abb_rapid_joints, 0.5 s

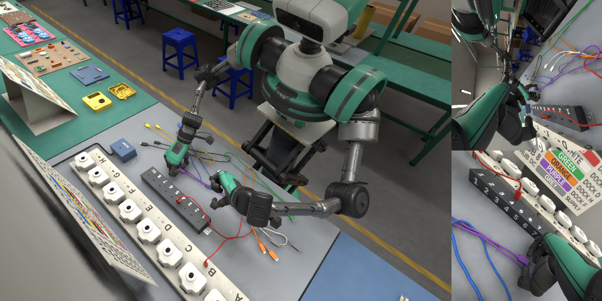R joints 27 44 -43 114 26 -66 36, 474 -143 -4, 0 0 -100, 97 25 0, 11, tips 17 29 105, 18 65 108, 6 43 74, -10 40 66, -22 39 60. L joints 43 33 -23 93 97 -91 -116, 502 104 163, 45 -52 -73, 74 67 -2, 14, tips 17 -27 107, 17 -67 108, 6 -43 74, -10 -40 66, -21 -39 59. Torso joints 274. Base. Camera 748 404 796, -46 -49 -74, -77 64 6
T_ROB_R: MoveAbsJ [27.0,44.2,-43.2,114.0,25.8,-65.7,36.5], vmax, fine, tool0;
T_ROB_R: g_MoveTo 10.7;
T_ROB_R: Set_thumb [17.2,28.5,105.3];
T_ROB_R: Set_index [17.6,65.2,107.8];
T_ROB_R: Set_middle [6.5,43.2,74.3];
T_ROB_R: Set_ring [-9.9,39.8,66.2];
T_ROB_R: Set_little [-21.5,39.2,59.6];
T_ROB_L: MoveAbsJ [43.1,32.9,-23.2,93.1,96.5,-91.3,-116.2], vmax, fine, tool0;
T_ROB_L: g_MoveTo 13.6;
T_ROB_L: Set_thumb [17.1,-26.7,106.7];
T_ROB_L: Set_index [17.2,-67.3,107.6];
T_ROB_L: Set_middle [6.2,-43.2,74.4];
T_ROB_L: Set_ring [-9.9,-40.2,66.2];
T_ROB_L: Set_little [-21.4,-38.7,59.2];
Set_torso [274.0];
Set_base [0.0,0.0,0.0];

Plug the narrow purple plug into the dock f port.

T_ROB_R: MoveAbsJ [26.8,44.1,-43.4,113.5,25.5,-65.3,36.4], vmax, fine, tool0;
T_ROB_R: g_MoveTo 8.6;
T_ROB_R: Set_thumb [17.4,28.0,106.6];
T_ROB_R: Set_index [17.7,58.2,107.7];
T_ROB_R: Set_middle [6.5,43.3,74.5];
T_ROB_R: Set_ring [-10.0,39.7,66.2];
T_ROB_R: Set_little [-20.9,39.6,58.7];
T_ROB_L: MoveAbsJ [43.3,32.8,-23.3,92.9,96.5,-91.4,-116.2], vmax, fine, tool0;
T_ROB_L: g_MoveTo 13.4;
T_ROB_L: Set_thumb [16.7,-26.5,106.0];
T_ROB_L: Set_index [17.2,-67.3,107.4];
T_ROB_L: Set_middle [6.2,-43.1,74.4];
T_ROB_L: Set_ring [-9.9,-40.2,66.4];
T_ROB_L: Set_little [-21.0,-38.7,58.9];
Set_base [0.1,0.0,0.0];
